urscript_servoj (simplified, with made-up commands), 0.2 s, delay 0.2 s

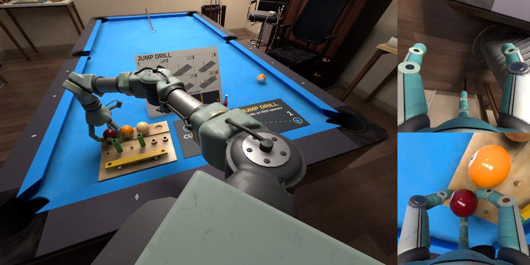R joints 83 30 -88 56 -126 103 36, 635 -278 41, 0 0 -100, -74 67 0, 54, tips 0 -34 147, 30 18 147, -31 18 147. L joints 117 52 -101 122 -106 110 -57, 396 239 225, 0 0 -100, 0 -100 0, 142, tips 0 82 147, 71 -41 147, -71 -41 147. Torso joints 285. Base. Head -60 47. Camera 66 -69 555, 34 -59 -73, -87 -50 0
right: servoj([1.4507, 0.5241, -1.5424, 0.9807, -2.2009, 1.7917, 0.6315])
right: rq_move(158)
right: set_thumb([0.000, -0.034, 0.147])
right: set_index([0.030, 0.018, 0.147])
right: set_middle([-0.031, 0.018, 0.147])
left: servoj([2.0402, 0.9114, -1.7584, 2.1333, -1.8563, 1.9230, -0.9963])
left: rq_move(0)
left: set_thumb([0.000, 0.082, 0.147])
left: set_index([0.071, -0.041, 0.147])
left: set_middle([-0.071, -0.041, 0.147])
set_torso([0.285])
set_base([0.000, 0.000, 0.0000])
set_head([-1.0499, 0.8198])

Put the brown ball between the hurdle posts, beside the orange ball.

right: servoj([1.4865, 0.5342, -1.5509, 1.0011, -2.1971, 1.8266, 0.6247])
right: rq_move(189)
right: set_thumb([0.000, -0.023, 0.143])
right: set_index([0.016, 0.010, 0.142])
right: set_middle([-0.016, 0.009, 0.142])
left: servoj([2.0406, 0.9121, -1.7581, 2.1346, -1.8563, 1.9231, -0.9958])
set_base([0.000, 0.000, 0.0002])
